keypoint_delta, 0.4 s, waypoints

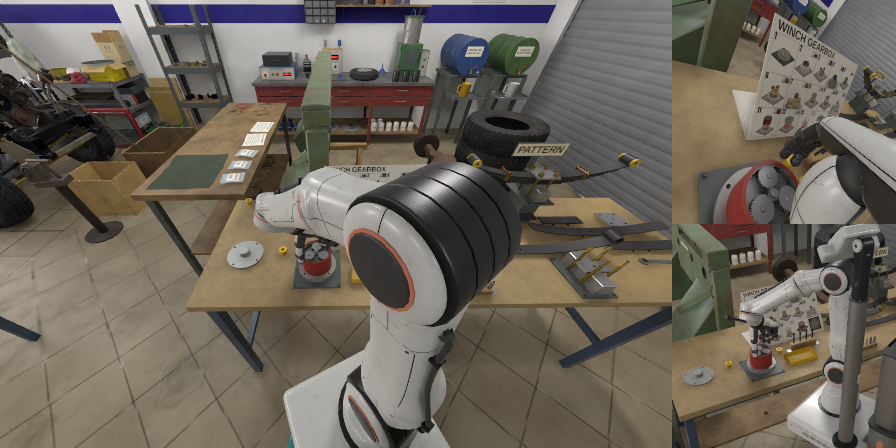R -65 602 519, -1 100 1, 70 0 71, 112, tips 22 0 177, 34 133 178, 9 133 178, -14 57 94, -30 55 84. Base. Camera 720, 0 69 73, 100 0 0

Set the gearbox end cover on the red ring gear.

R483458504518500516480500484t500514500i499487500m500486500r500500500l501499499
